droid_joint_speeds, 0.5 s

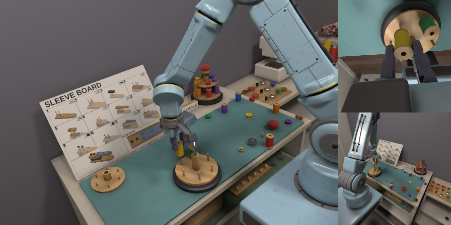R joints -12 30 26 121 -34 39 38, 418 231 128, 1 0 -100, 14 -99 0, 26. Torso joints 505. Camera -135 595 645, 72 -47 -51, -60 -79 -12

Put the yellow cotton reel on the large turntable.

[-0.02, 0.02, -0.02, 0.01, -0.01, -0.04, 0.03, 1.00, 0.000]
